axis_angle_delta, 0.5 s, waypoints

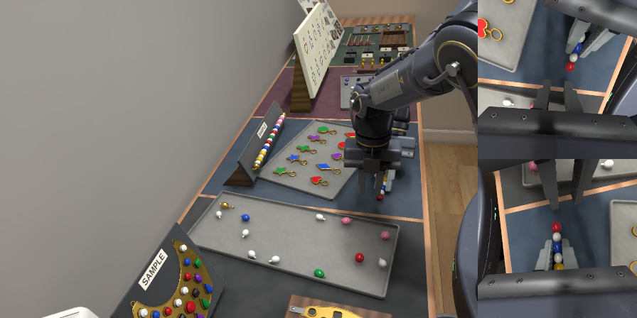R 350 -47 856, -3 57 -82, 100 4 0, 15. L 364 20 890, 0 -2 -100, -97 -23 0, 22. Base. Camera 205 719 1440, 49 -69 -53, -85 -50 -14

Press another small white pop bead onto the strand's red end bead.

right position: 0.0 0.0 0.0; rotation: -0.26 -0.86 -0.43 0.3; gripper: 0.0
left position: 5.5 4.8 0.0; rotation: -0.02 0.03 1.00 42.3
base: 0.0 0.0 0.0
